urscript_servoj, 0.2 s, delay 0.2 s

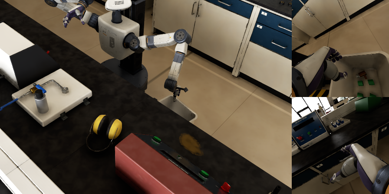R joints 129 44 -60 136 -94 100 -27, 368 -75 858, 51 69 -52, 79 -61 -3, 96, tips 15 -12 123, 21 106 124, 4 106 125, -13 107 122, -28 104 102. L joints 42 127 -88 113 -79 83 1, 50 602 423, -2 7 -100, 95 31 0, 52, tips 15 -13 125, 21 -80 126, 4 -81 126, -12 -81 121, -28 -83 109. Torso joints 195. Camera 1430 1414 1939, -56 -44 -70, -66 75 6
servoj([2.2498, 0.7705, -1.0525, 2.3665, -1.6366, 1.7461, -0.4766]) # right
rq_move(0) # right
set_thumb([0.015, -0.012, 0.123]) # right
set_index([0.021, 0.106, 0.124]) # right
set_middle([0.004, 0.106, 0.125]) # right
set_ring([-0.013, 0.107, 0.122]) # right
set_little([-0.028, 0.104, 0.102]) # right
servoj([0.7353, 2.2138, -1.5334, 1.9639, -1.3761, 1.4445, 0.0231]) # left
rq_move(116) # left
set_thumb([0.015, -0.013, 0.125]) # left
set_index([0.021, -0.080, 0.126]) # left
set_middle([0.004, -0.081, 0.126]) # left
set_ring([-0.012, -0.081, 0.121]) # left
set_little([-0.028, -0.083, 0.109]) # left
set_torso([0.195])

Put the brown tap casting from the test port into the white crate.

halt
